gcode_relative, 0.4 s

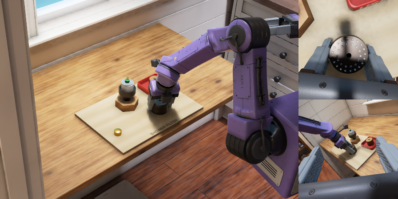R 447 -104 289, 35 93 -10, 89 -36 -26, 94. L 503 267 37, 34 -9 -94, -25 -97 0, 59. Base. Camera -666 1014 1095, 69 -41 -60, -48 -88 5

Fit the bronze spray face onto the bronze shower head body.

T2 G91 G1 X6.0 Y8.6 Z57.5 A0.0 B0.0 C0.0 S49.2
